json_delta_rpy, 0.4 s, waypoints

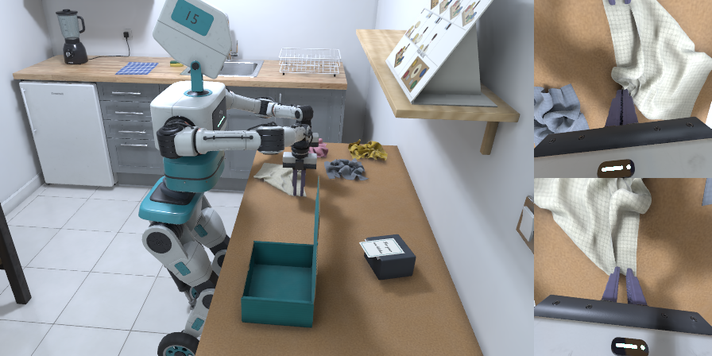R 439 54 815, 0 0 -100, 100 3 0, 16. L 438 238 825, 0 0 -100, -99 -12 0, 2. Base. Camera 515 -1454 1673, -12 88 -47, 99 14 0

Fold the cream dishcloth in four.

{"right": {"position": {"x": 1.3, "y": 0.4, "z": 10.3}, "rotation": {"roll": 0.2, "pitch": 0.3, "yaw": 0.0}, "grip": 0.18}, "left": {"position": {"x": 0.1, "y": -0.1, "z": -0.2}, "rotation": {"roll": 0.1, "pitch": -0.1, "yaw": 0.6}, "grip": 0.00}, "base": {"forward": -0.2, "left": 0.0, "turn_left": 0.0}}
